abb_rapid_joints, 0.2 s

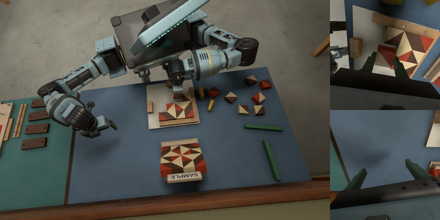R joints 142 67 -83 105 105 -112 41, 457 -381 171, -1 0 -100, 0 100 0, 110. L joints 143 20 -88 121 110 -87 -3, 352 32 103, -1 -1 -100, 97 -23 -1, 47. Torso joints 312. Base. Camera 784 -107 937, -39 5 -92, 32 94 -9
T_ROB_R: MoveAbsJ [142.4,66.9,-83.2,105.0,104.9,-111.9,41.5], vmax, fine, tool0;
T_ROB_R: g_MoveTo 110.0;
T_ROB_L: MoveAbsJ [142.6,20.5,-88.5,121.1,110.5,-87.2,-2.6], vmax, fine, tool0;
T_ROB_L: g_MoveTo 47.0;
Set_torso [312.4];
Set_base [0.0,0.0,0.0];

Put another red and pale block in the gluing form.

T_ROB_L: MoveAbsJ [141.4,20.5,-89.7,123.0,108.0,-86.2,-1.6], vmax, fine, tool0;
T_ROB_L: g_MoveTo 37.4;
Set_base [-0.1,0.0,0.0];
